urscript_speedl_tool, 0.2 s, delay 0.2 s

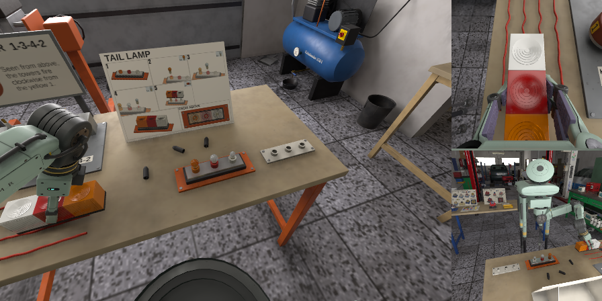R -418 443 233, -49 85 -17, -33 0 94, 55. Base. Camera 1316, 0 73 68, 100 0 0

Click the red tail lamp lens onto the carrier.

speedl(in_tool([0.031, -0.009, -0.100, 0.35, -0.10, -0.62]), a=5)
rq_move(159)
set_base([0.000, 0.000, 0.00])
